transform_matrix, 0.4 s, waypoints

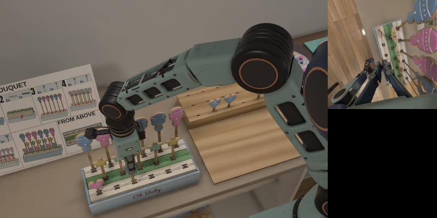R 359 394 197, 0 -1 -100, 100 0 0, 8. Base. Camera -210 452 1095, 62 -18 -76, -32 -95 -3
matrix: -0.003 1.000 0.004 0.359 1.000 0.003 -0.009 0.394 -0.009 0.004 -1.000 0.197; gripper: 0.008
base: 0.000 0.000 0.000

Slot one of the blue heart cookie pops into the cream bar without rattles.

matrix: -0.004 1.000 0.007 0.377 1.000 0.004 -0.001 0.444 -0.001 0.007 -1.000 0.181; gripper: 0.007
